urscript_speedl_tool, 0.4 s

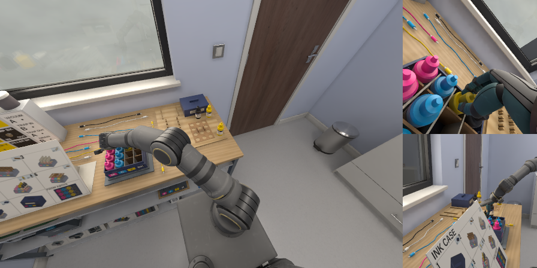R -404 605 412, -1 100 3, -31 -4 95, 15, tips 13 25 104, 21 50 106, 6 53 105. Base. Camera 711, 0 78 63, 100 0 0

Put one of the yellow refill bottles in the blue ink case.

speedl(in_tool([-0.008, 0.002, -0.040, 0.00, 0.00, -0.04]), a=5)
rq_move(189)
set_thumb([-0.005, -0.046, 0.012])
set_index([0.004, 0.031, 0.008])
set_middle([0.001, 0.026, 0.008])
set_base([0.000, 0.000, 0.000])
